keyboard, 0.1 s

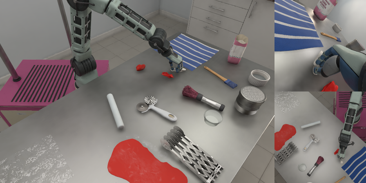R 213 684 872, 2 100 0, 99 -2 -16, 9, tips 13 29 104, 18 48 105, 3 52 105, -11 52 102, -24 54 92. Camera 697, 0 71 71, 100 0 0

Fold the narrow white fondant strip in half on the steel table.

> r4 z14 thumb 0 -1 0 index 0 2 0
